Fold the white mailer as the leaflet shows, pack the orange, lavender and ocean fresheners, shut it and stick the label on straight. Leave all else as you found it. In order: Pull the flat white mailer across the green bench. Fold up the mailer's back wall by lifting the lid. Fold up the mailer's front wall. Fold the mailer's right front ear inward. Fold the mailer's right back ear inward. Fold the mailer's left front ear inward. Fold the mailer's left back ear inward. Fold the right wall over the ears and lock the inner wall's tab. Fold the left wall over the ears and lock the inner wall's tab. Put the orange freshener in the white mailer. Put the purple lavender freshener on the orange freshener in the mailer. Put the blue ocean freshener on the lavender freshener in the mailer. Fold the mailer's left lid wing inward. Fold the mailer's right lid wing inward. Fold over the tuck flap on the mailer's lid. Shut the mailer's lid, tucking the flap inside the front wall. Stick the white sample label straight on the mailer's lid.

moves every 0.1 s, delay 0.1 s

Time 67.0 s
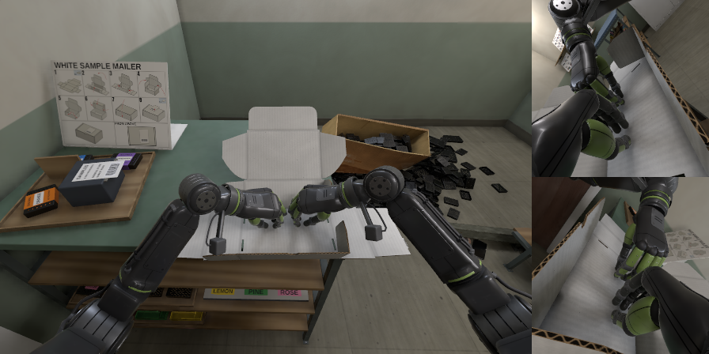C542 R520621342483597518403480514005t514538624i521558626m504558625r487559622l472560609e592604277 L499619341518594528403522487008t514466624i521442625m504442625r488441622l472439609e422616280 E501542

Rt504491503 Lt506507502
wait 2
Rt505491502 L499501501
R497517501t505490502 L499494502t506512501i500495500m500495500r500495500l500496500
L498479501t505525500i500483500m500487500r500488500l500484500
L497462500t500526498i500481500m500481500r500482500l500482500
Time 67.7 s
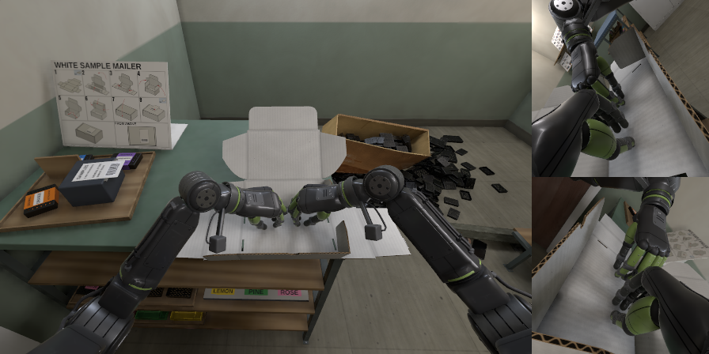C542 R520620343483597518403480514007t515536624i521558626m504558625r487559622l472560609e592604277 L498617340517595527403521487019t520473626i521440625m504440625r488439622l472437610e423615280 E501542

R498517499 L495456498497499497500t496513498i500482500l500487500
L491456495494497494500t495502499m500488500r500489500l500491499
Rt504490503 L485458492489494489500t496496500r500493500l500494499
L480462489484492485500e497499500
L477470483482491483500l500498500
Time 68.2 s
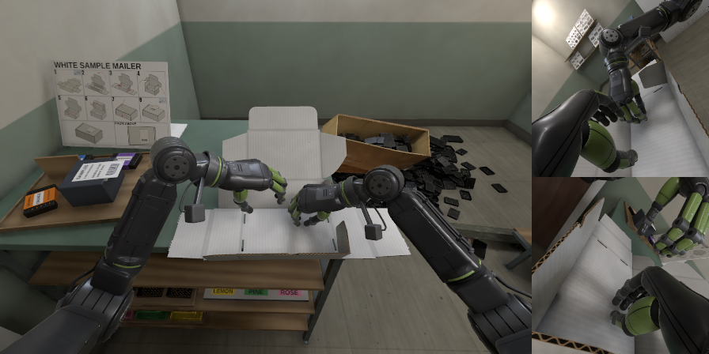C542 R520620343483597518403480514007t515536624i521558626m504558625r487559622l472560609e592604277 L494594336528594517408531478055t515489624i521419625m504419625r488419622l472417609e422609288 E501542

L474478476481491482500
Rt504489503 L472487471481491482500
L471494468481491482500
L471498467481491482500e492524456
R498518499 L472499466481492482500e496523452
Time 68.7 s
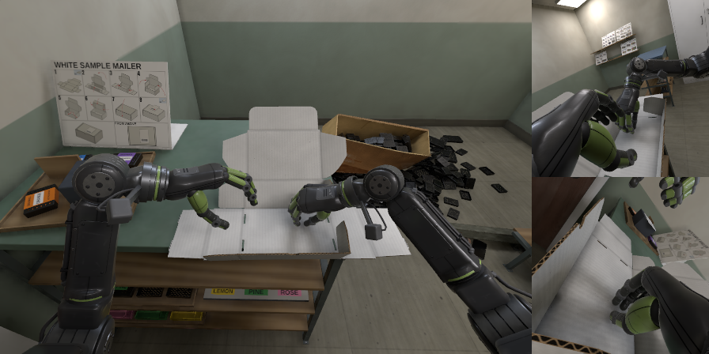C542 R520620343483597518403480514007t515536625i521558626m504558625r487559622l472560609e592604277 L481584320558581493428547449054t515488625i521419625m504418625r488418622l472416609e417617275 E501542

Rt504489502 L474504465481492482500e499522445
L476509465481491482500e504521437
R499517499t504489502 L479515465481491481500
L481522466481492481500
L484528469481492482500e512500416
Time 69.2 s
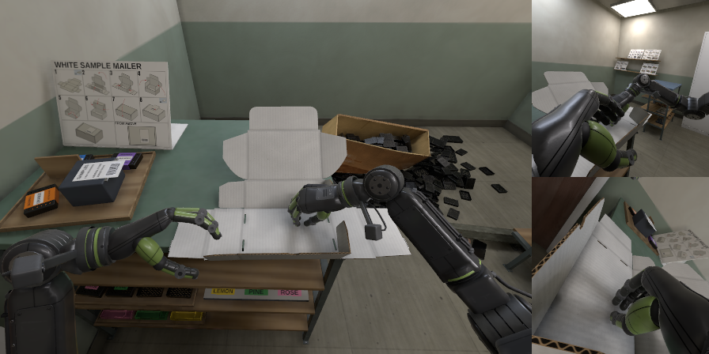C542 R520620343483597518403480514008t514535625i521558626m504558625r487559622l472560609e592604277 L468588300584551482456545422054t515488625i521419625m504418625r488418622l472416609e419628243 E501542

R499517500 L487534473481492483500e502487414
Rt505489502 L494539486485494487500e495483435
L500544500491496491500e500489465
L504544511495498496500e497495488
R499517500 L506540516498499499500e497500502
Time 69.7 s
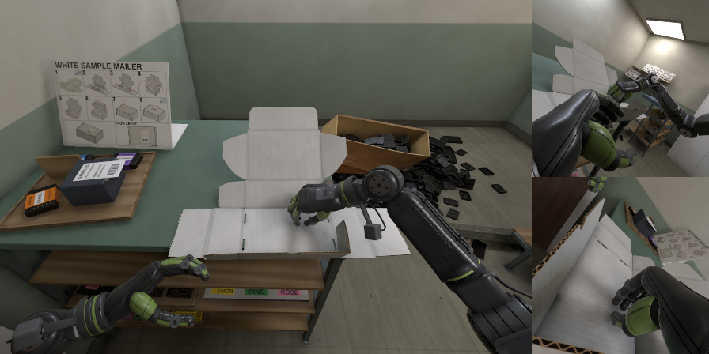C542 R520620343483597518403480514008t514535624i521558626m504558625r487559622l472560609e592604278 L465607291596523483476532408054t515488625i521419625m504418625r488418622l472416609e421624207 E501542

L500522522e495504515
L493501527
L494492528498499501500
Rt505489503 L499492526495499501500
L501492524494499501500
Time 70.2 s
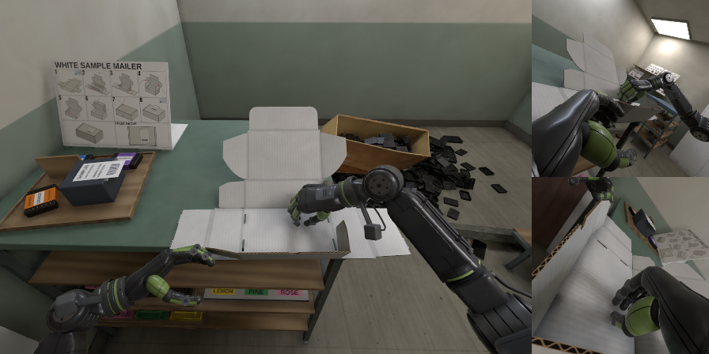C542 R520620343483597518403480514008t515535624i521558626m504558625r487559622l472560609e592604277 L464613303596523483477529407054t515488625i521419625m504419625r488418622l472416609e417626216 E501542

L502492524495498501500
L504494522495498502500
L507496520495498502500
Rt506490502 L509496519495498501500m499498501
L510497519494498501500
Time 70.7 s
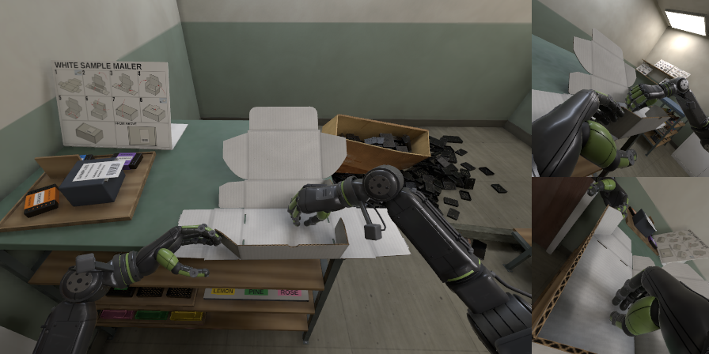C542 R520620343483597518403480514008t515535624i521558626m504558625r487559622l472560609e592604277 L466609314596523484479520404054t515488625i521419625m504420625r488418622l472416609e414627227 E501542

L517499518493495501500
L525501516492492501500m500498500
L519501509495494501500m501500500
L508501504498497500500
Li499498501
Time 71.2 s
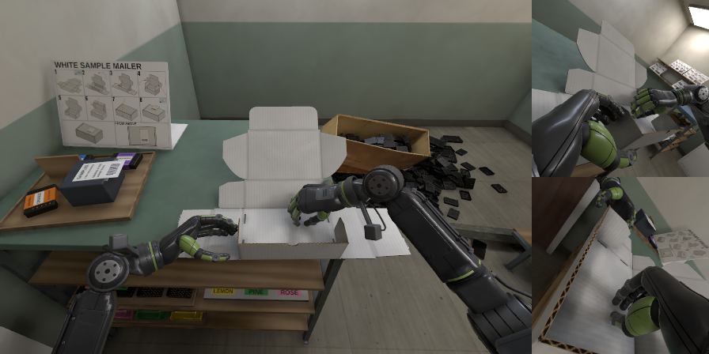C542 R520620343483597518403480514008t515535624i521558626m504558625r487559622l472560609e592604277 L475609321597523489487509401054t515488625i521420625m504417626r488418622l472416609e416628233 E501542

hold
Rt506490503 Li499498500
L500500502i500498500
L505500502500499500500t500497500i500501500m500501500r500503500l500503500
Rt506491503 L515501501501496500500t501490499i500505499m500503499
L520501500501495500500t501482498i500510499m500506499r500506500l500506500
